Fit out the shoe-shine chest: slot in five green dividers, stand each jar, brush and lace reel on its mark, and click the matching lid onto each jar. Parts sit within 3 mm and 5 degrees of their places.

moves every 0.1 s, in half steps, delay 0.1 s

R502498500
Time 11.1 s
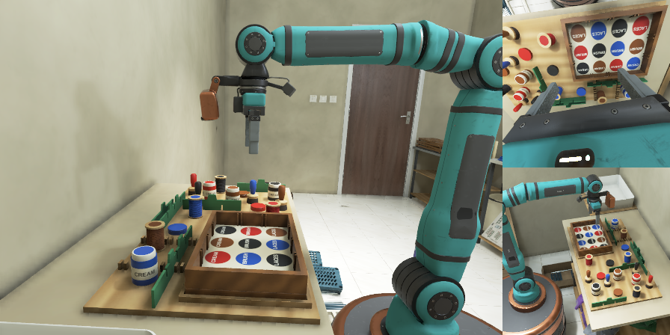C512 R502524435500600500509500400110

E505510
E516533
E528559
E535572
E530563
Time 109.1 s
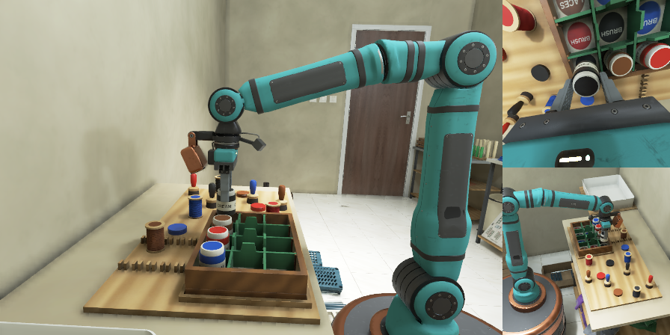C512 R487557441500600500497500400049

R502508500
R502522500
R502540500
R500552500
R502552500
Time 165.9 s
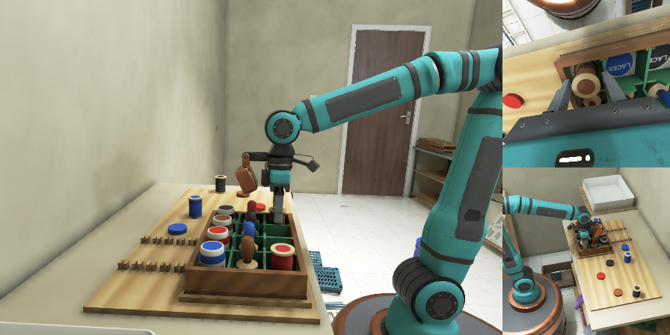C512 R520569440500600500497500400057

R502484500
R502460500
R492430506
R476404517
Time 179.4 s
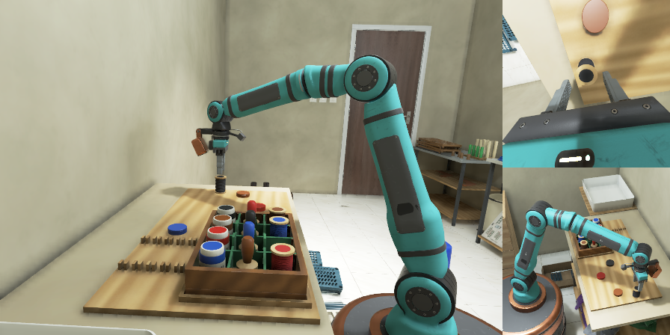C512 R472564547500600500497500400060

R500546500
R502550498
R502540498
R502528498
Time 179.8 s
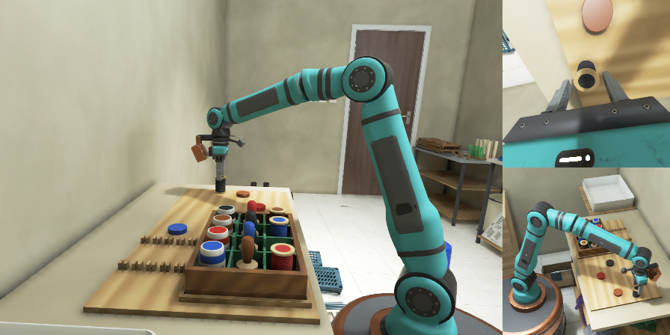C512 R472573547500600500497500400060

hold
R502504498
hold
R502498498500500500479
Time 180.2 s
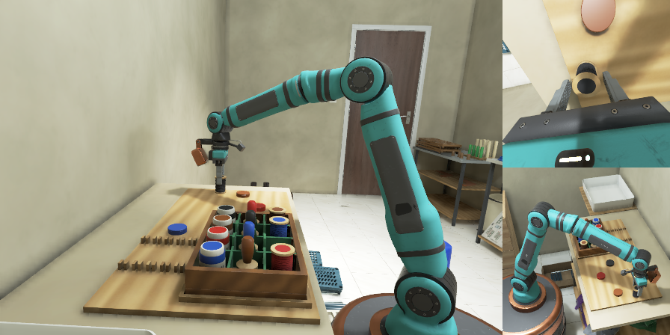C512 R472575547500600500497500400060

hold
hold
hold
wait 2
R502472498
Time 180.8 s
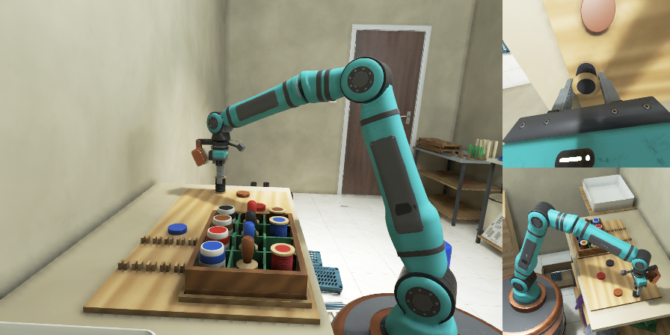C512 R472575547500600500497500400045

R504444494
R507406480
R515386462
R522384435
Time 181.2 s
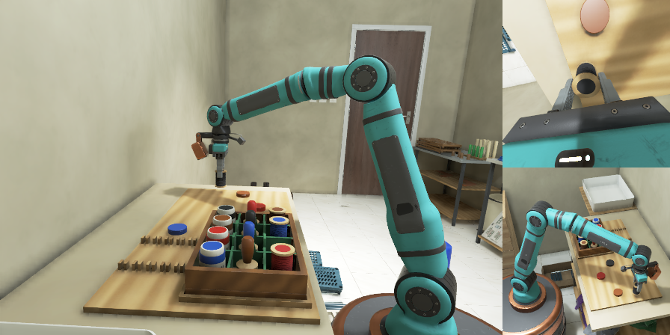C512 R473563545500600500497500400045

R529394413
R537412393
R542430379
R544448371
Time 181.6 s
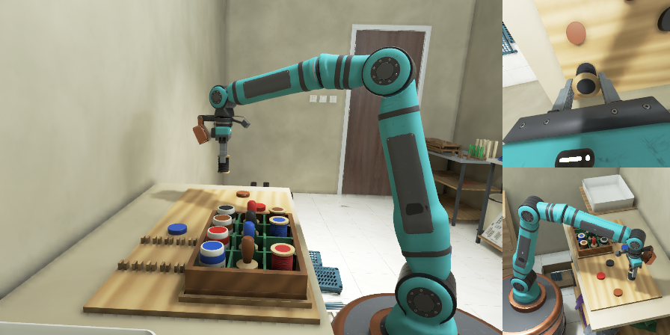C512 R477550532500600500497500400045

R546460365
R546470363
R546478361
R548486361
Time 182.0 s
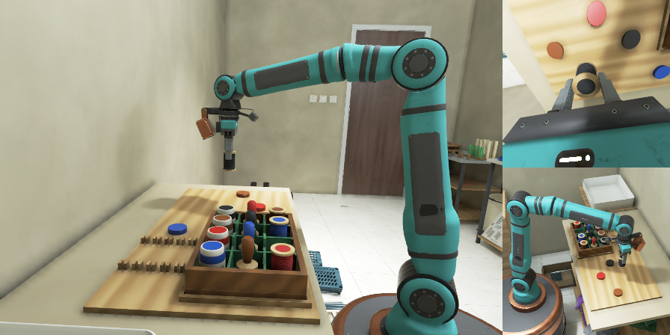C512 R484544511500600500497500400045

R548490361
R548494361
R548496361
R548496361
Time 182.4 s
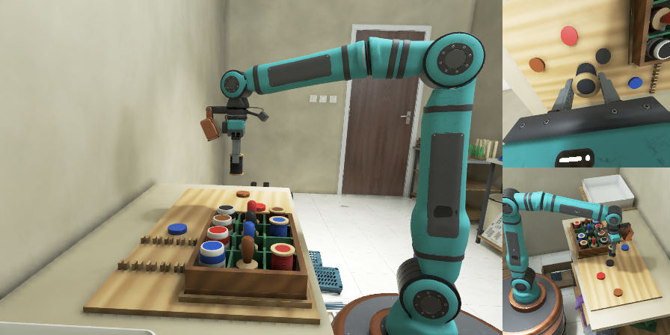C512 R492542486500600500497500400045

R548496361
R548496359
R546498359
R546498359
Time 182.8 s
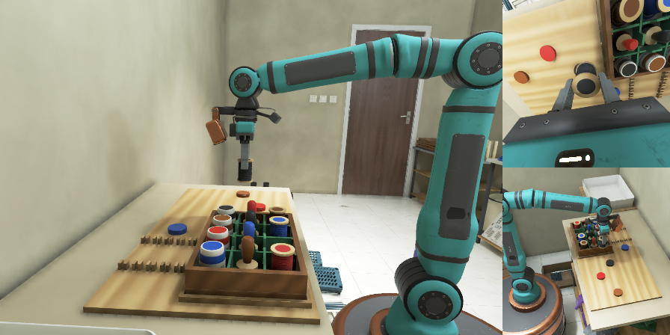C512 R499542466500600500497500400045

R546498361
R546498361
R548498361
R548498361
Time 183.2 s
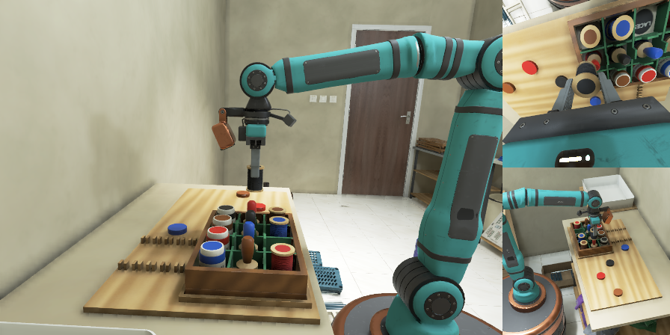C512 R507542441500600501497501400045

R548498361
R546506361
R544516365
R540542375
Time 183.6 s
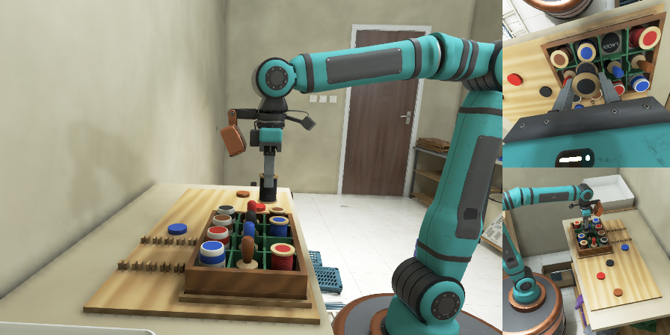C512 R513543421500600501497501400045

R535566393
R526574425
R515568456
R507544482
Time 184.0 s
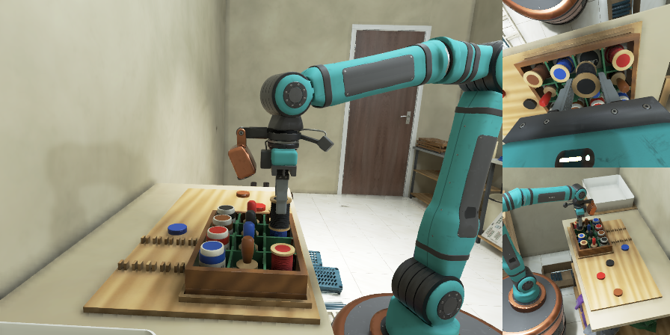C512 R519554404500600500497500400045

hold
hold
R502500500
hold
hold
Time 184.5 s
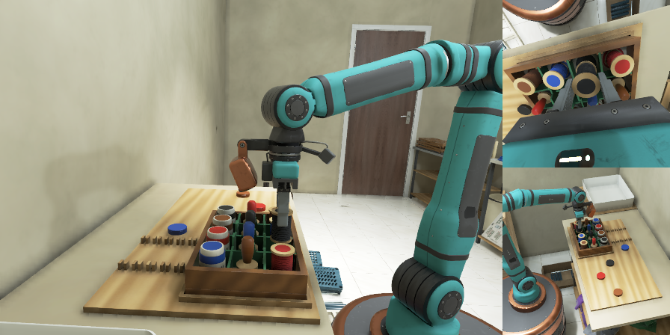C512 R519557404500600500497500400045

hold
hold
R500498502
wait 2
R502510502
R502522502
R502540502
